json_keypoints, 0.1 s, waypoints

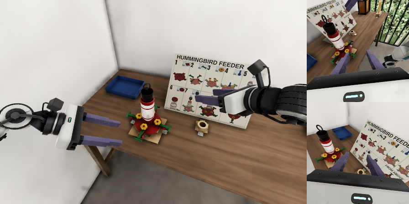R 526 -233 998, 77 28 -57, 34 -94 0, 72. L 433 102 926, 14 -81 -57, -98 -17 0, 68. Base. Head -4 44. Camera 152 -6 1340, 72 -5 -69, -7 -100 0
{"right": {"points": [433.9, -266.4, 1066.8, 510.5, -189.9, 997.7, 541.9, -276.0, 997.9]}, "left": {"points": [416.1, 198.9, 994.6, 389.7, 94.3, 926.0, 476.3, 109.5, 925.9]}, "base": [0.0, 0.0, 0.000], "head": [-0.070, 0.768]}

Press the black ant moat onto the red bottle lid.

{"done": true}
